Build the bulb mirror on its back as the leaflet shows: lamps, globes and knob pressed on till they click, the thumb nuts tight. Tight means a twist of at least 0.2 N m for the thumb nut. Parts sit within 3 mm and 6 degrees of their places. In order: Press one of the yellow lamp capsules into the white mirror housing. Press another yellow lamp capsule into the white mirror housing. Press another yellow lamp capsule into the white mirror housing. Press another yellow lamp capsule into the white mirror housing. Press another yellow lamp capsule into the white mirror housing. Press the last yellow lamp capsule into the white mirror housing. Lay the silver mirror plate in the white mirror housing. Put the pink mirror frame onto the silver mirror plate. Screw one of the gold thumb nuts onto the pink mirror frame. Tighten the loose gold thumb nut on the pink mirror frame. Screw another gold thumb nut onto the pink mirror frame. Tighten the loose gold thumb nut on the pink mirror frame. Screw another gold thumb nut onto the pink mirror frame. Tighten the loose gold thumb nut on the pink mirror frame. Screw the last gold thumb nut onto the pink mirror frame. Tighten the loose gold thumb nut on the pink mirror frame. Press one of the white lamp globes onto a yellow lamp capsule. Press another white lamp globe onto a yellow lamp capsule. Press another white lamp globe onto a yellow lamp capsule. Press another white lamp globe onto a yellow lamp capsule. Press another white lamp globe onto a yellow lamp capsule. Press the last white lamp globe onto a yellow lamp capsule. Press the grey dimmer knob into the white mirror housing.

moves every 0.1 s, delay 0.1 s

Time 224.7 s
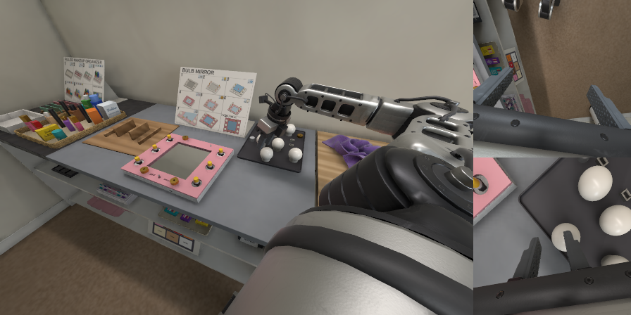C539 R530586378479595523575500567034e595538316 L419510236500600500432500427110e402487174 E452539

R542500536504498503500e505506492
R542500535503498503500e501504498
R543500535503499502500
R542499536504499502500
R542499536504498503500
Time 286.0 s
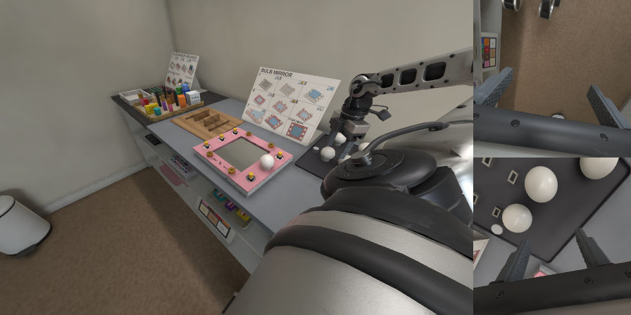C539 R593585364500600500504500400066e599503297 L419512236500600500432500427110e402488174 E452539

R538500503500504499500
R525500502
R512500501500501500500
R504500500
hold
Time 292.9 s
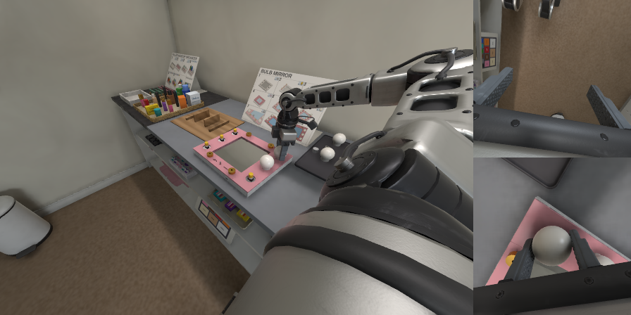C539 R544597375500600500500500400050e588518324 L419512236500600500432500427110e402488174 E452539

R500501500
R500498500
R500497500
R500496500
hold
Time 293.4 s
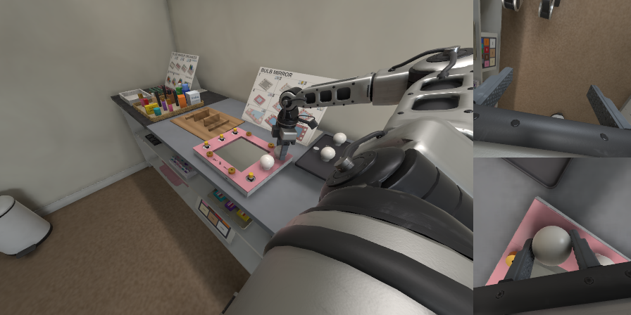C539 R544597374500600500500500400050e588517323 L419512236500600500432500427110e402488173 E452539

hold
R500497500500500500516
R500498500
hold
hold
hold
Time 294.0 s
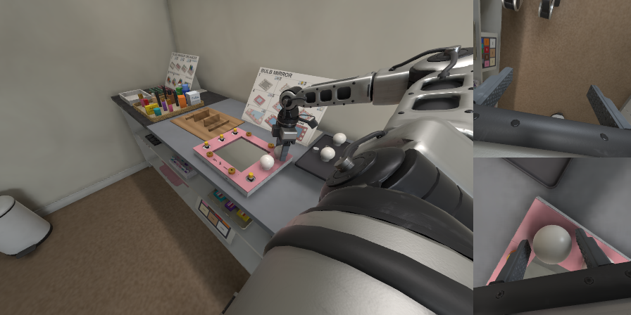C539 R544597374500600500500500400066e588517323 L419512236500600500432500427110e402488174 E452539

hold
R500492499e502501498
R501482499
R507473497
R515472493
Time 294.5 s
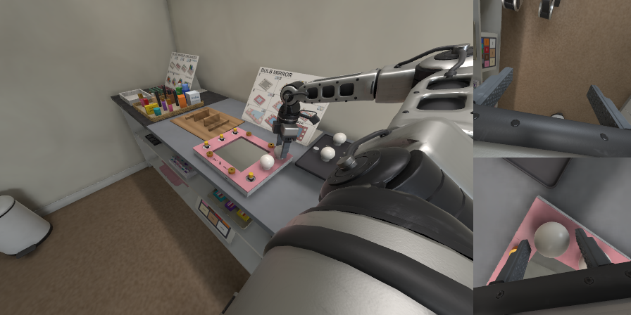C539 R545590374500600500500500400066e589515321 L419512236500600500432500427110e402488174 E452539

R528481487
R540493481
R546499478
R548500478e513482465
R547500478e512487466
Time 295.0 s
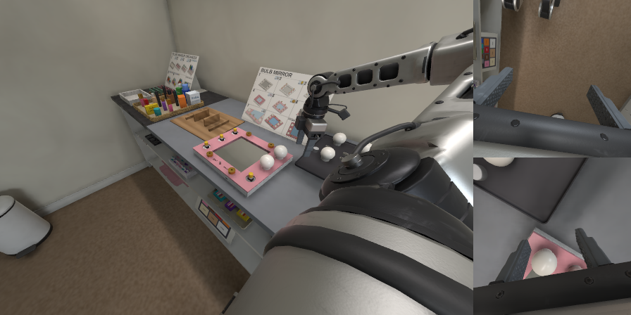C539 R565585364500600500500500400066e595502305 L419512236500600500432500427110e402488174 E452539

R547500478e510490467
R547500477e509492468
R547500478
R547500478
R547500478
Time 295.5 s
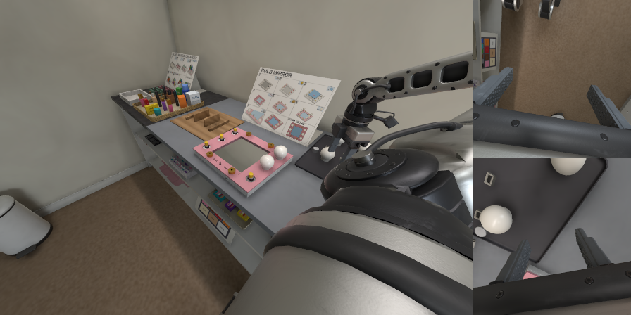C539 R590585352500600500500500400066e600498288 L419512236500600500432500427110e402488174 E452539

R546500479
R543500480e506505477
R534500485
R523500490
R511500495
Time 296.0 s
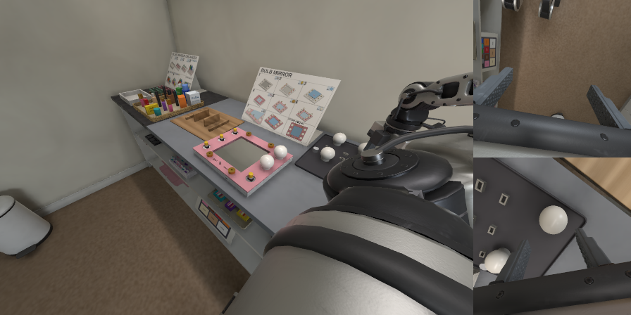C539 R610585342500600500500500400066e602500278 L419512236500600500432500427110e402488174 E452539

hold
hold
R500506500
R500514500
R499522500
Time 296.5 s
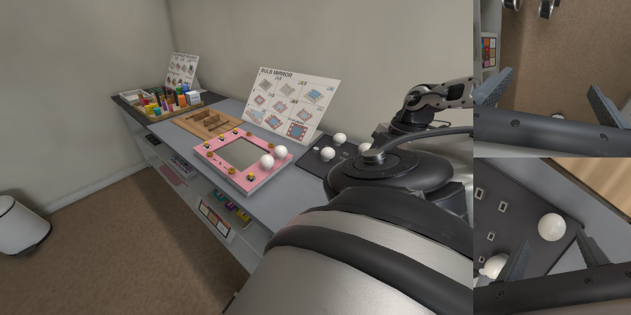C539 R611588342500600500500500400066e602500278 L419512236500600500432500427110e402488174 E452539

R499526501
R500525500
R500521500e504511505
R500517500
R500513500
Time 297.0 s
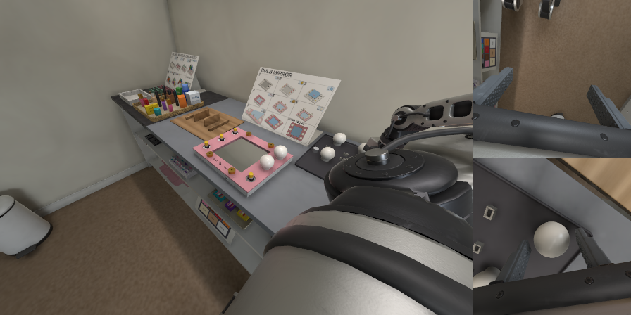C539 R610600342500600500500500400066e604506282 L419512236500600500432500427110e402488174 E452539

R501507500
R500503500
hold
R500500500500500500460
R500499500500500500460
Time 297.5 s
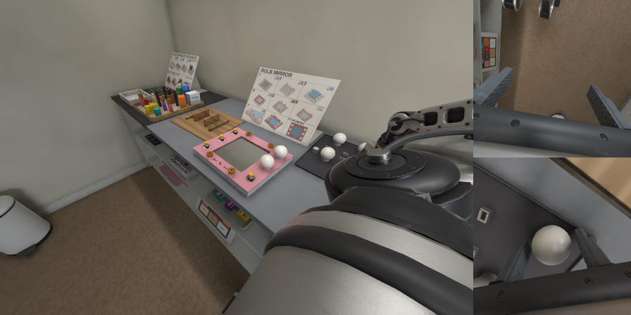C539 R610602342501600500500500400058e604506283 L419512236500600500432500427110e402488174 E452539

R500499500500500500460
R500500500500500500490
R500500500500500500490
R500500500500500500490
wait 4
R500490500
R499479500
R493467500500499500500
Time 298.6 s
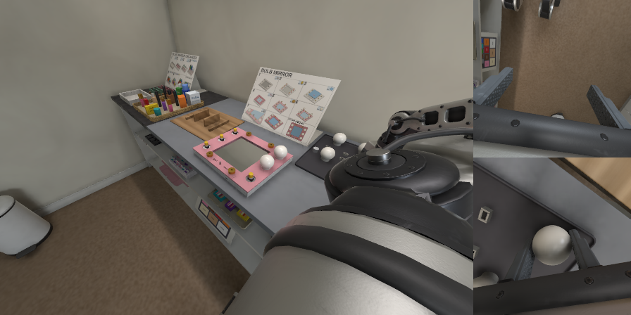C539 R610599342501600500500500400050e604504281 L419512236500600500432500427110e402488174 E452539

R484462500500498501500
R470468501500496501500e494485491
R457480501500493500500e494488498
R449492501500492500500e494490506
R447498501500492500500e494493511
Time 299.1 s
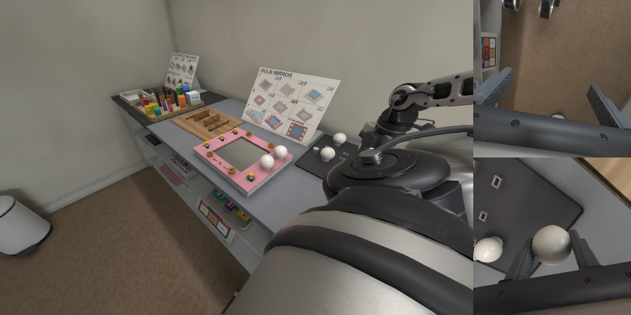C539 R596584343501600500508500400050e600496279 L419512236500600500432500427110e402488174 E452539

R446500501499491501500e495496516
R445500502500491501500e495498520
R445500502500492501500e495499523
R446501501500492500500e495502526
R446501501500491500500
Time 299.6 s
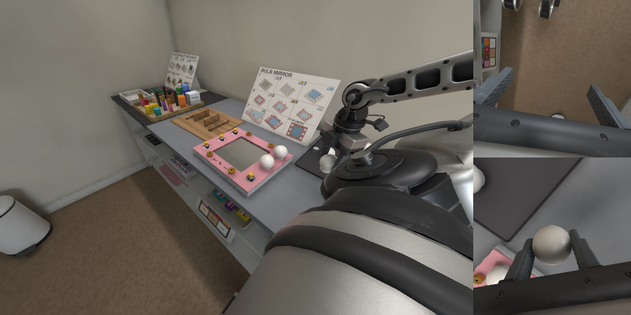C539 R567584344501600500523500403050e597495290 L419512236500600500432500427110e402488174 E452539

R446500501500491501500
R446500501500492501500
R446500502500492501500
R446500502500492500500
R446500502500492500500
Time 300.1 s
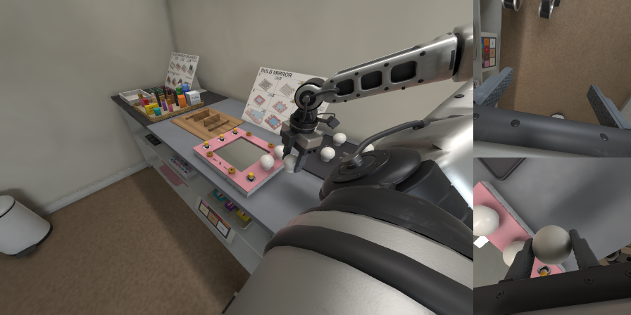C539 R535584345501600500539500408050e592502310 L419512236500600500432500427110e402488174 E452539

R448501501500492501500e485546544
R452501501500492501500
R464504501500494500500
R478508501500497500500
R490507500
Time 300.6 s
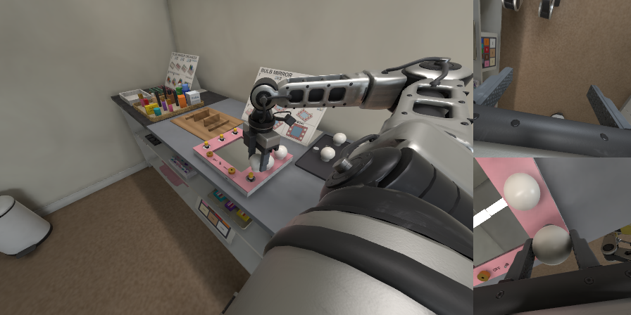C539 R514585345500600500549499413050e583529329 L419512236500600500432500427110e402488174 E452539

R497503500
hold
hold
R499507500
R499514500
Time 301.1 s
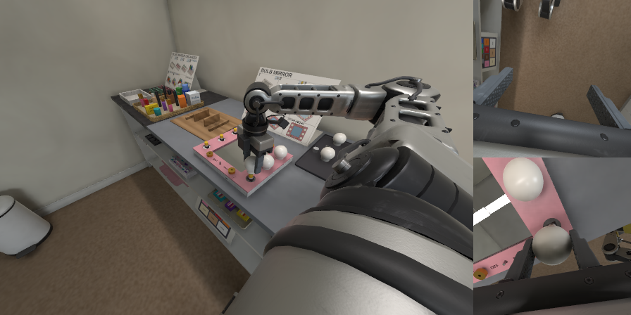C539 R512588345500600500550500413050e583531330 L419512236500600500432500427110e402488174 E452539

R499517500
R500515500
R500508500
hold
R500500500
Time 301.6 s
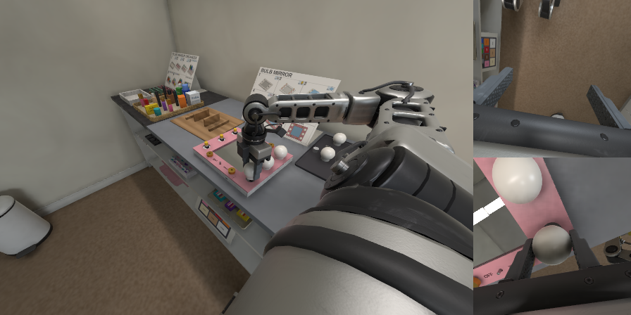C539 R512593345500600500550500413050e582532330 L419512236500600500432500427110e402488174 E452539

R500500499500499500500
hold
R500500500
hold
R500503500
R500505500
R500506500
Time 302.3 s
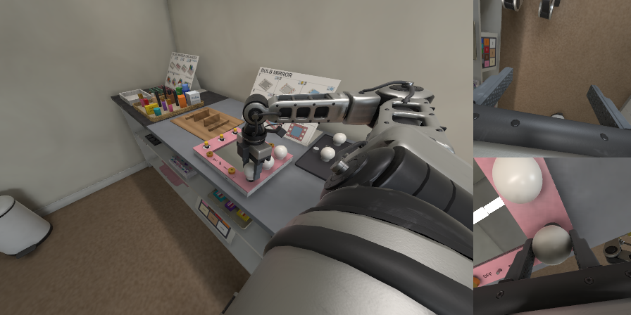C539 R512594345500600500550500414050e582533330 L419512236500600500432500427110e402488174 E452539

R500505500
hold
hold
hold
R500504500
R500508500
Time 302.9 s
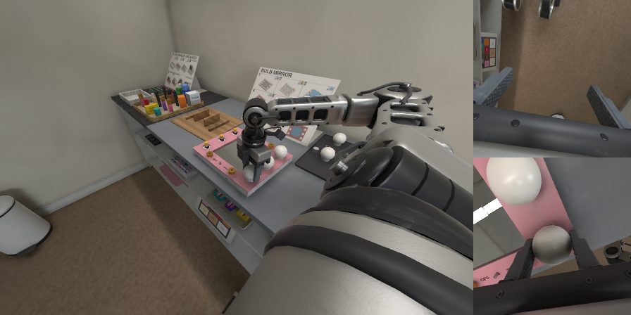C539 R512596345500600500550500414050e582533330 L419512236500600500432500427110e402488174 E452539

R500510500
R500513500
hold
hold
R500507500
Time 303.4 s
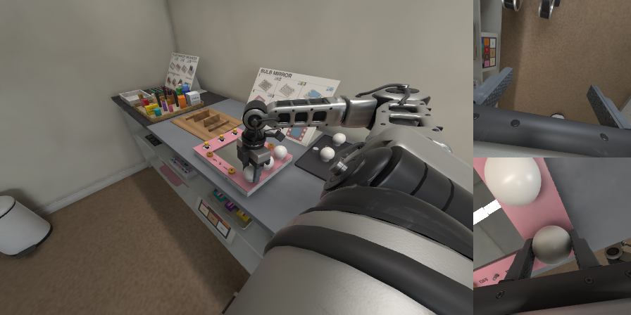C539 R512597346500600501550500414050e582534331 L419512236500600500432500427110e402488174 E452539

R500503500
R500500500
R500498500
hold
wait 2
R500499500500500500516
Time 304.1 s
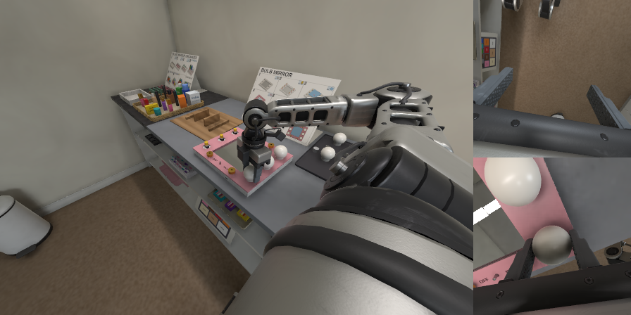C539 R512597345500600500550500414050e582533330 L419512236500600500432500427110e402488174 E452539

hold
R500500500
hold
hold
hold
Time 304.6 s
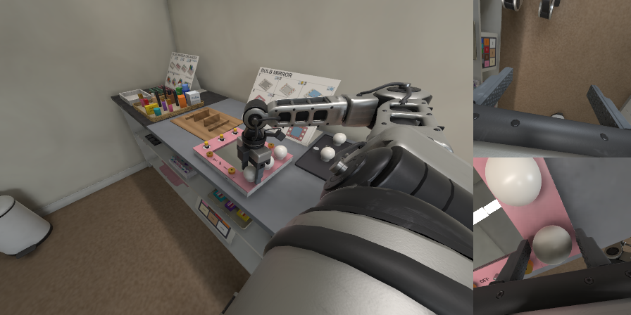C539 R512597345500600500550500414066e582533330 L419512236500600500432500427110e402488174 E452539

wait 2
R500490500
R501479500
R505468502
R513465505500498500500
R528476512500496500500
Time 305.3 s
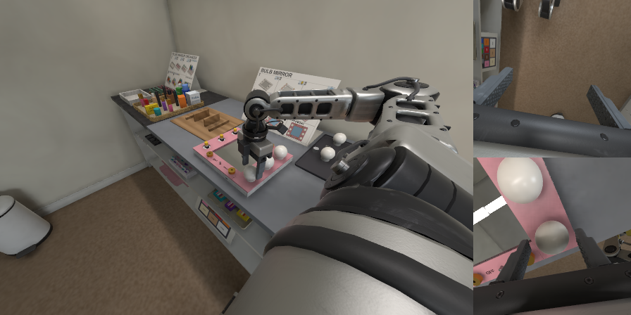C539 R514587346500600500551500414066e584525328 L419512236500600500432500427110e402488174 E452539

R542491518500494500500
R550499521500493500500
R551500521500493500500
R551500521500493500500e512484475
R550500521500493500500
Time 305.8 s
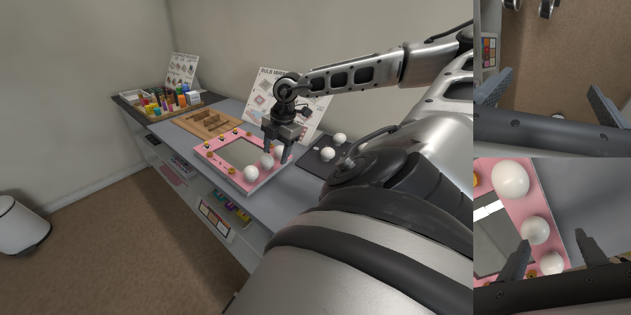C539 R537583355500600500560500420066e592504312 L419512236500600500432500427110e402488174 E452539

R551500521500493500500
R551500521500492499500
R550500521500492499500
R550500521500493500500
R551500521500493500500
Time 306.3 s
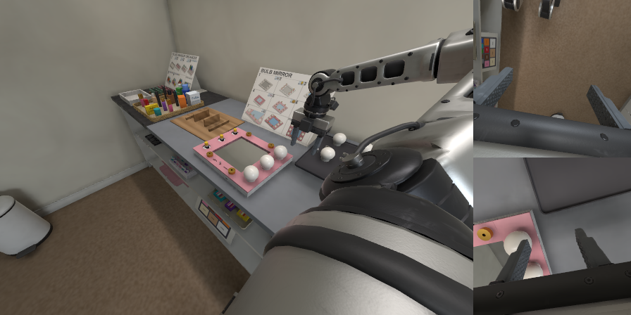C539 R567583368500600500571500430066e595503306 L419512236500600500432500427110e402488174 E452539

R550500521500493499500
R549501521500493499500e503513504
R546501520501493500500
R533505514501495500500
R519508508500497499500
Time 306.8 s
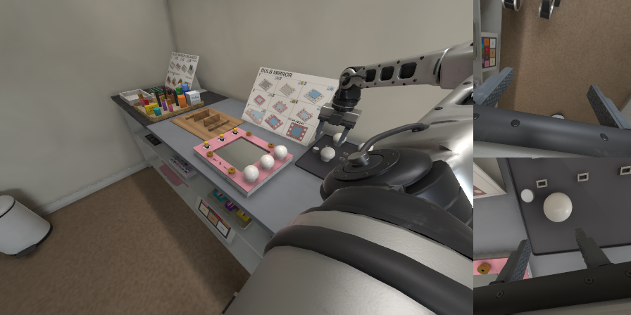C539 R590583377499600500578501438066e596509308 L419512236500600500432500427110e402488174 E452539

R507507504
hold
hold
hold
R501507500
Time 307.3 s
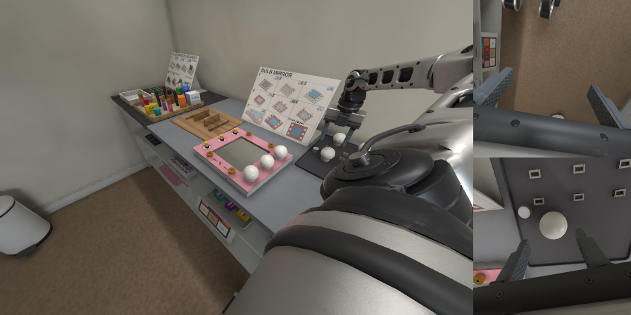C539 R593585378500600500579500439066e596510309 L419512236500600500432500427110e402488174 E452539

R501514499
R501522499
R501525499
R501524500
R501521500
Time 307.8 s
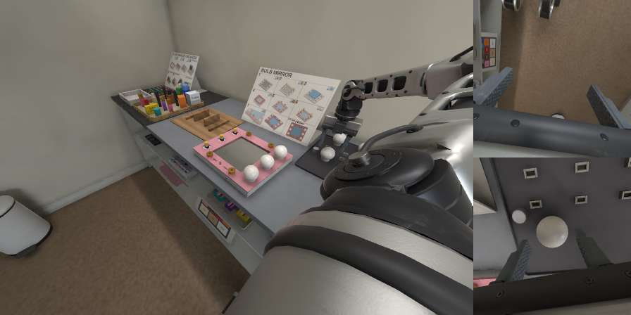C539 R594595378500600500579500439066e595513312 L419512236500600500432500427110e402488174 E452539

R500517500
R500514500
R500508500
hold
hold
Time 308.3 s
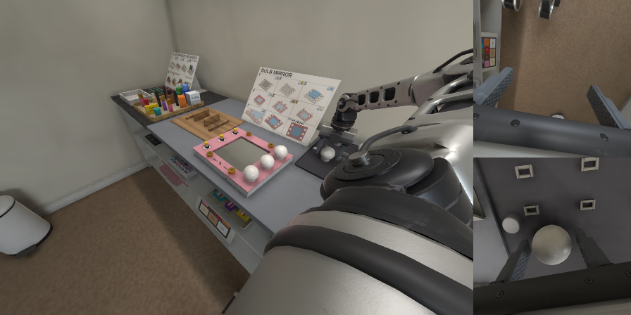C539 R594602378500600500579500439066e595515313 L419512236500600500432500427110e402488174 E452539

R500500500500500500460
R500500500500500500460
R500500500500500500460
R500500500500500500490
R500500500500500500490
R500500500500500500490
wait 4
R500490500
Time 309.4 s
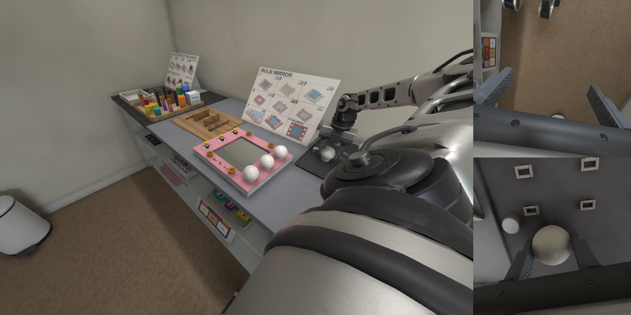C539 R594602378500600500579500439050e595515313 L419512236500600500432500427110e402488174 E452539

R499479500
R495467500
R489460501e503490490
R476463503
R462473504
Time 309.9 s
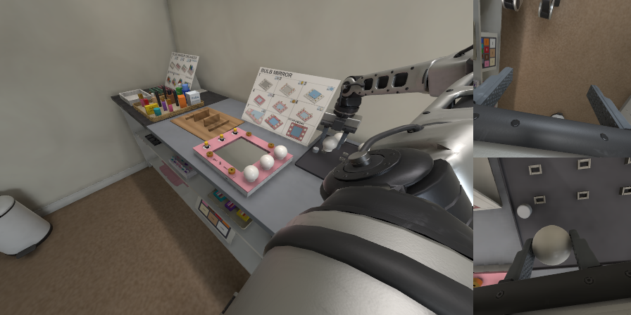C539 R589585379500600500579500439050e596510310 L419512236500600500432500427110e402488174 E452539

R453486505
R448495506
R447500506
R447501506
R447500506
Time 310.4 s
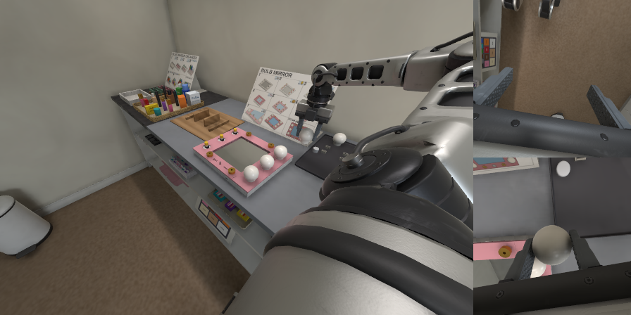C539 R562582382500600500579500439050e591513318 L419512236500600500432500427110e402488174 E452539

R446500506
R446501506
R447501506500499500500
R447500506
R447500506e461553526
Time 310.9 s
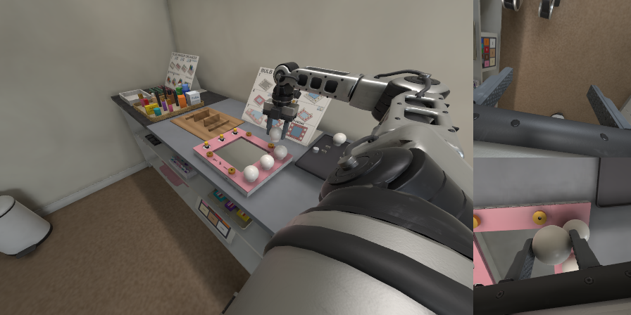C539 R533582385500600500580499440050e580535332 L419512236500600500432500427110e402488174 E452539

R447501506
R446500506501500500500
R446500506e453514518
R446500506e455504515
R446499506e454498513
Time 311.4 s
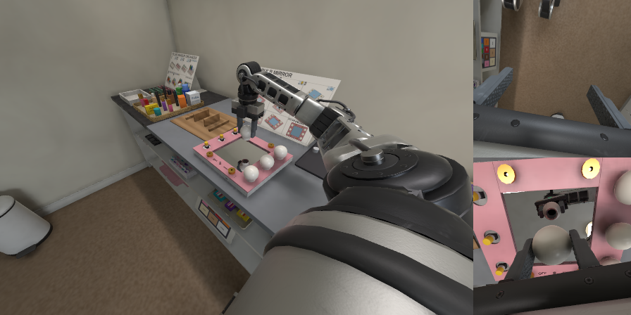C539 R505582389501600500580499440050e555548342 L419512236500600500432500427110e402488174 E452539

R446500506
R447500506
R447501505
R448502505
R452505505
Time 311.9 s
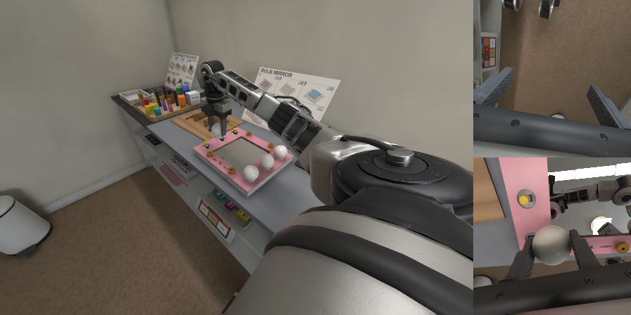C539 R476582392501600500580499440050e528546345 L419512236500600500432500427110e402488174 E452539

R468511504
R486516502
R497512501
hold
hold
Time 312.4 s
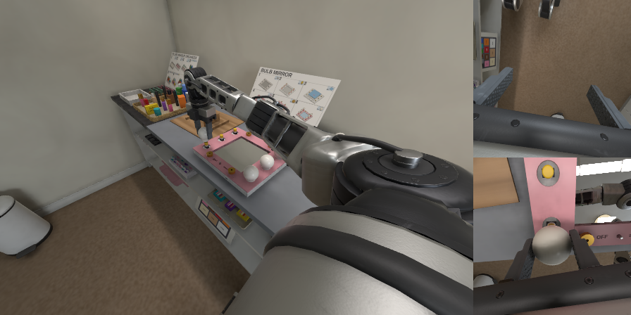C539 R467587393500600500580500440050e519545344 L419512236500600500432500427110e402488174 E452539

R500500500
R500502501
R501507501
R501513501
R501516501
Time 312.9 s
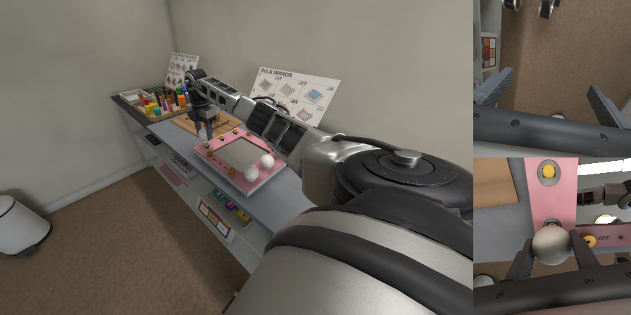C539 R468589393500600500580500440050e519546344 L419512236500600500432500427110e402488174 E452539

R500515501
R500509500
hold
hold
hold
R500503500
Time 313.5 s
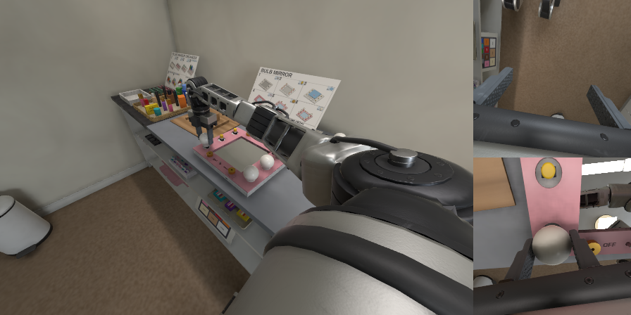C539 R468594393500600500580500440050e519548343 L419512236500600500432500427110e402488174 E452539

R500505500
R500506499
R500505499
R500503500
hold
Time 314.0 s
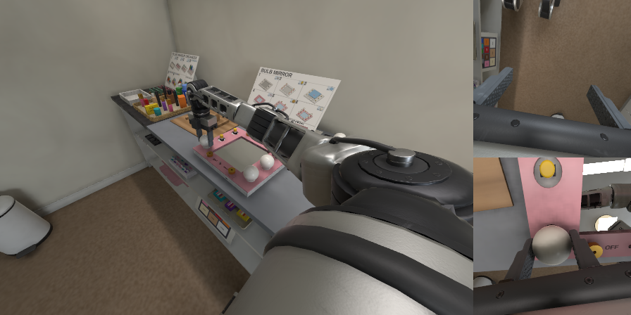C539 R468596393500600500580500440050e519549343 L419512236500600500432500427110e402488174 E452539

hold
hold
R500504500
R500508500
R500510500
R500513500
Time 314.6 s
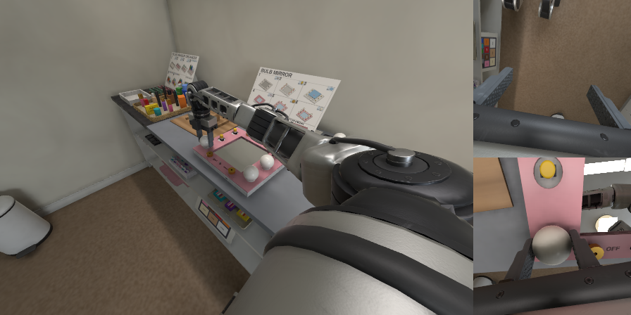C539 R468597393500600500580500440050e519550343 L419512236500600500432500427110e402488174 E452539

R500514500
R500513500
R500508500
R500503499
R500501499
